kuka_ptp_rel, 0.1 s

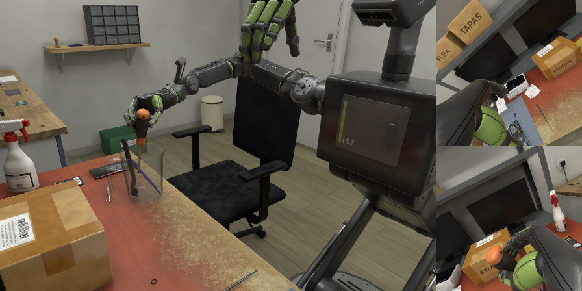R joints 37 102 -41 110 110 -9 56, 503 -404 238, 55 72 -43, 82 -56 11, 25, tips 14 26 124, 23 66 125, 5 67 125, -10 43 56, -22 42 50. L joints 142 8 -89 73 104 -97 66, 425 -29 446, 0 0 -100, -100 0 0, 96, tips 15 12 123, 21 -106 124, 4 -106 125, -13 -107 122, -28 -104 102. Torso joints 271. Camera 820 345 510, -56 -73 -39, -80 61 0

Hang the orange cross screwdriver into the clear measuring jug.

R: PTP_REL {A1 1.94, A2 -0.93, A3 -3.81, A4 -0.21, A5 1.52, A6 1.46, A7 -3.05}
R: GRIP(10.6)
